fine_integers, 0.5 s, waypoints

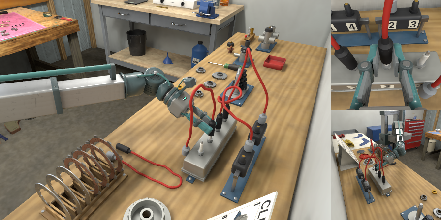R 583 -732 969, -17 -90 -40, -98 19 0, 19. Base. Camera -2 -822 1438, 76 30 -58, 37 -93 0
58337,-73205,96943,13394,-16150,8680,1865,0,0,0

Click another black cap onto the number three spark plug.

58384,-73093,94208,13439,-16218,8641,0,6,0,2
